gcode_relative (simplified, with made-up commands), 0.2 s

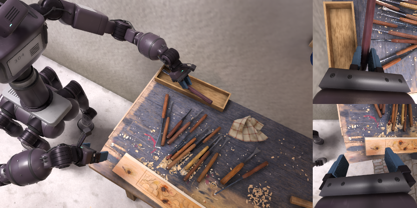R 691 -179 209, 25 63 -74, 95 0 32, 94. L 837 378 127, 66 -11 -74, -20 -98 -3, 20. Camera 1112 -437 1321, -25 45 -86, 86 51 2

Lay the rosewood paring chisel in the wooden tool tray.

T2 G91 G1 X10.6 Y33.2 Z-10.9 A-1.0 B1.2 C7.3 S0.0
